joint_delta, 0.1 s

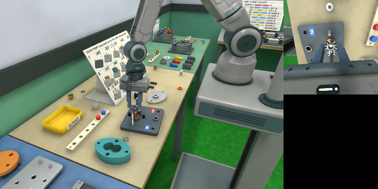R joints -16 37 19 123 -18 19 -50, 406 243 95, -1 10 -99, 99 15 0, 33. Torso joints 614. Base. Camera 112 831 550, 35 -78 -52, -92 -40 0

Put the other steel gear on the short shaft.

R501505496502497493499491 B500500500
